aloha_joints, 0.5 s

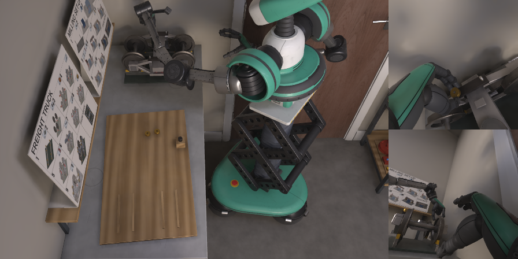R joints -29 34 -13 126 11 37 26, 363 -97 91, 70 69 -15, 29 -9 95, 96, tips 15 -12 123, 21 106 124, 4 106 125, -13 107 122, -28 104 102. L joints 77 18 -46 61 66 -76 -20, 660 75 144, 0 -1 -100, -65 76 0, 16, tips 12 -31 124, 24 -62 125, 7 -64 125, -10 -43 56, -22 -41 51. Torso joints 253. Base. Camera -401 1117 1299, 37 -48 -79, -79 -61 -1
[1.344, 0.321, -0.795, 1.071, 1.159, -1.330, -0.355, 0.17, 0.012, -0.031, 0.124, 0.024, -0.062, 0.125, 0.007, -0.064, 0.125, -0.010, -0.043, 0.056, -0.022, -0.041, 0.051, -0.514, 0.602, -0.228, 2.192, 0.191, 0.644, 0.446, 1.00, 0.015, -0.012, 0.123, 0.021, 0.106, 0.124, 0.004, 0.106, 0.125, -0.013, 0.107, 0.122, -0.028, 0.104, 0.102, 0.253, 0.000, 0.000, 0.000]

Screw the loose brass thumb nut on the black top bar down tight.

[1.347, 0.320, -0.794, 1.065, 1.160, -1.331, -0.362, 0.30, 0.011, -0.024, 0.124, 0.025, -0.070, 0.125, 0.007, -0.071, 0.125, -0.010, -0.042, 0.057, -0.021, -0.041, 0.051, -0.514, 0.601, -0.228, 2.192, 0.191, 0.643, 0.446, 1.00, 0.015, -0.012, 0.123, 0.021, 0.106, 0.124, 0.004, 0.106, 0.125, -0.013, 0.107, 0.122, -0.028, 0.104, 0.102, 0.253, 0.000, 0.000, 0.000]
